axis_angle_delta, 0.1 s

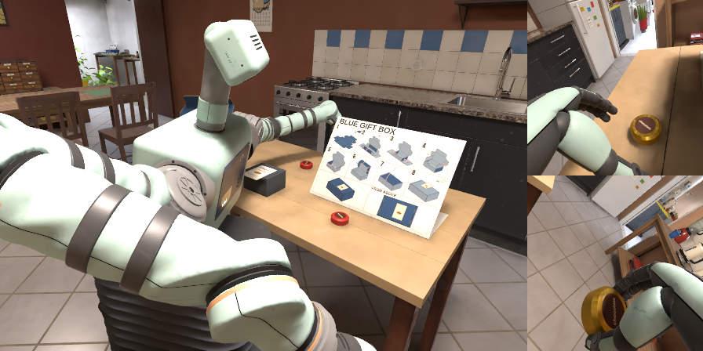R 395 -415 175, 7 -8 -99, 93 38 4, 49, tips 13 8 104, 18 70 105, 3 69 105. L 425 661 97, 16 -45 -88, -96 -28 -3, 75, tips 13 4 104, 18 -83 105, 3 -83 105. Base. Camera 356 -646 545, -22 89 -41, 97 24 1

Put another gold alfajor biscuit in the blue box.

right position: 0.0 0.0 0.0; rotation: 0.89 -0.45 0.04 0.1; gripper: 3.4; thumb: 0.0 1.7 -0.2; index: -0.1 -1.2 -0.1; middle: 0.1 -0.7 -0.1
left position: 3.6 -1.4 -2.1; rotation: -0.54 -0.24 -0.81 4.3; gripper: 7.5; thumb: 0.0 0.1 0.0; index: 0.0 0.0 0.0; middle: 0.0 0.0 0.0
base: 0.0 0.0 0.0
